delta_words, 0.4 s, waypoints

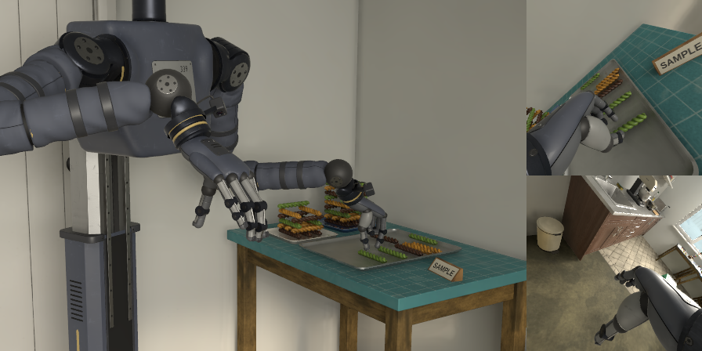R -50 257 1095, 0 100 0, 82 0 -57, 96, tips 15 -12 123, 21 106 124, 4 106 125, -13 107 122, -28 104 102. L 288 497 1910, 0 100 1, -86 0 -52, 9, tips 16 -30 124, 15 -65 126, 6 -43 74, -10 -40 66, -21 -39 59. Base. Camera 541, 0 16 99, 100 0 0

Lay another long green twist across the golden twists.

R right 0 L down 17 near 1 tipaway 0 open 1t500499500i500500500m500500500r500500500l500500500 B500500500
